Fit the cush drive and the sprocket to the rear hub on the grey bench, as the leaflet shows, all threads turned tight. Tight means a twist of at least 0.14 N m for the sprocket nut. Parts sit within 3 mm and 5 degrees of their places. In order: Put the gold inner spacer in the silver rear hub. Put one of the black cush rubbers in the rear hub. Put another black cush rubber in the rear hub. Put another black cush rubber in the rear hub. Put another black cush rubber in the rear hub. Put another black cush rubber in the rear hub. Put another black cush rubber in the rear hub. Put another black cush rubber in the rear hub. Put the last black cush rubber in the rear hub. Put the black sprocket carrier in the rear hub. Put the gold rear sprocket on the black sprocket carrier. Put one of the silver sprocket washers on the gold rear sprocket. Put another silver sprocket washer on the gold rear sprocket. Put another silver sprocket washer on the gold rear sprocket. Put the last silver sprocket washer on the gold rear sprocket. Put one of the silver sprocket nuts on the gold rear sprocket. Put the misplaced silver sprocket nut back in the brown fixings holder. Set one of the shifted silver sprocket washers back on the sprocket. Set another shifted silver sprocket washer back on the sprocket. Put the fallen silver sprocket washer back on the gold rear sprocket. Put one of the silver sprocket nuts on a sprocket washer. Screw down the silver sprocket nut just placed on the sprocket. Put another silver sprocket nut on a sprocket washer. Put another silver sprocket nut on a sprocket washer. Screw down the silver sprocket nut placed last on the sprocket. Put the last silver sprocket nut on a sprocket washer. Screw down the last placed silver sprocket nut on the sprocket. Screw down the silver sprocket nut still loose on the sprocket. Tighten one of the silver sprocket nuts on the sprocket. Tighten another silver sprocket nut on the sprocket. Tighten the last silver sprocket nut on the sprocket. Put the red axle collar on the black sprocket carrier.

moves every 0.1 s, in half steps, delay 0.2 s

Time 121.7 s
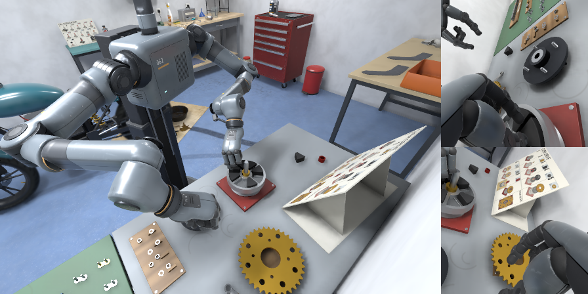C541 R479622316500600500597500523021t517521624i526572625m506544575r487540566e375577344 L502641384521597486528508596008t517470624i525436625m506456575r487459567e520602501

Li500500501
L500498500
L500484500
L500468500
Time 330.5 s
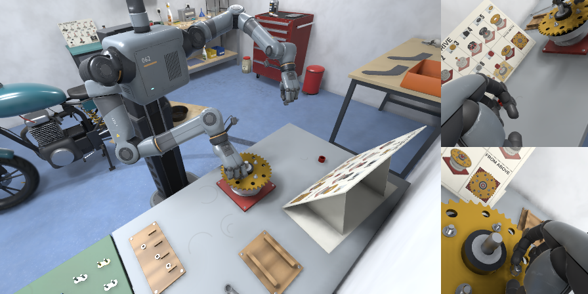C541 R498644372500600500554500416010t518528608i526566609m506543575r487540567e401628393 L563623464499600500480500598008t517471608i525437609m506456575r487460567e509550556

R541500529
R513500542t503500500
R484500535t504501499
R464502503
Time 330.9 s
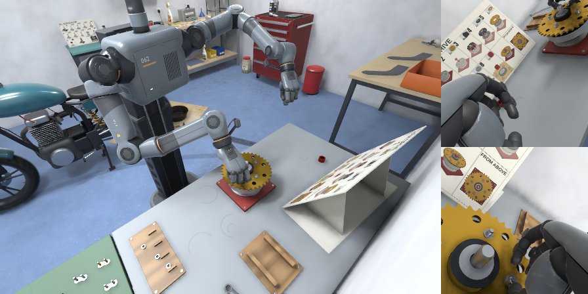C541 R503644370500600500554501416011t514527608i526564609m506543575r487540567e405627393 L563622464500600500480500598008t517471608i525437609m506456575r487460567e509550556

R459500471
R487500458e489494480
R518500466
R538500496
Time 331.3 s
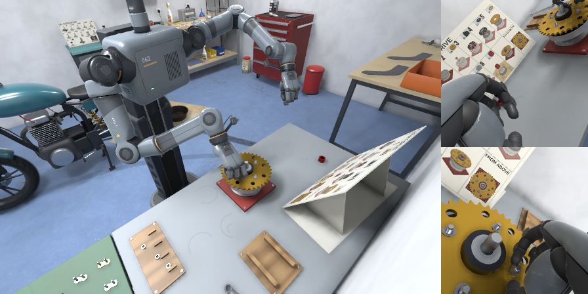C541 R498644372500600500554500416011t518528607i526566610m506543575r487540567e400629394 L563623465499600500480500598008t517471608i525437609m506456575r487460567e509550556

R541500529
R514500546t502500501
R488500542t506501500
R467502507 L503502503
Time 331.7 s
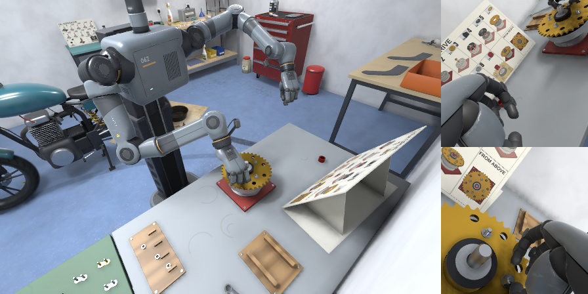C541 R502644369499600500553501415011t512527608i526564609m506543575r487540567e405627392 L563622464500600500480500598008t517471608i525437609m506456575r487460567e509550556

R464500472t500501500 L498498501
R486500456 L497496495
R515500461 L497498495
R536500495
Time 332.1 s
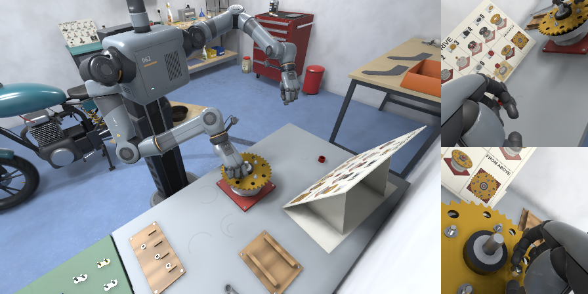C541 R498644371500600500554500416010t518528608i526565609m506543575r487540567e401628393 L563623465499600500480500598008t517471608i525437609m506456575r487460567e509550556

R539500529e532494502 L502502501
R514500546 L503502503
R488500542t507501500
R467502507 L501500504
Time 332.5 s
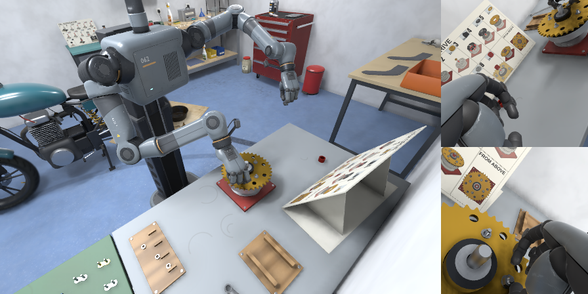C541 R502644369499600500554501416011t512527608i526564609m506543575r487540567e405627392 L563622464500600500480500598008t517471608i525437609m506456575r487460567e509550556

R462500473t501500500 L498498501
R484500457 L497498497
R515500463
R538500494 L499500496
